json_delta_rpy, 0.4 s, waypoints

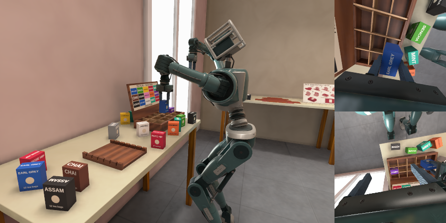R 299 -188 400, 0 0 -100, 0 100 0, 110. L 427 57 185, 0 1 -100, -100 7 0, 43. Base. Camera -45 1246 405, 34 -91 -22, -93 -36 2

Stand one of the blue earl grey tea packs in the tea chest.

{"right": {"position": {"x": -0.1, "y": 0.4, "z": 0.1}}, "left": {"position": {"x": -2.8, "y": -1.5, "z": -43.6}, "rotation": {"roll": -0.6, "pitch": 0.0, "yaw": -0.2}, "grip": 0.38}, "base": {"forward": 0.2, "left": -0.1, "turn_left": 0.0}}
